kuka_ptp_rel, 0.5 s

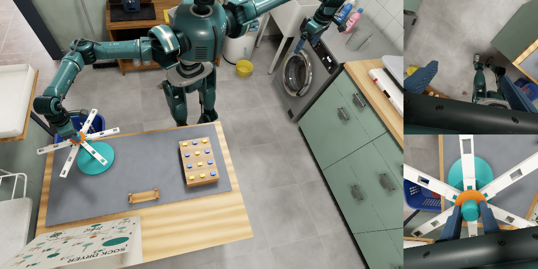R joints 85 119 -80 81 -88 96 -122, 141 -707 255, 0 1 -100, 99 -10 0, 31. L joints 139 53 -110 93 120 -109 39, 415 301 463, 0 0 -100, 0 -100 0, 110. Torso joints 481. Base. Camera 760 -591 1070, -35 34 -87, 59 80 7

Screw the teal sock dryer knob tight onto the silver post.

R: PTP_REL {A1 -3.11, A2 0.17, A3 1.39, A4 -0.25, A5 1.84, A6 -1.03, A7 53.61}
R: GRIP(0.0)
L: PTP_REL {A1 0.17, A2 -0.30, A3 0.11, A4 -0.53, A5 0.17, A6 -0.36, A7 -0.13}
SET_torso({t1 -3.2})
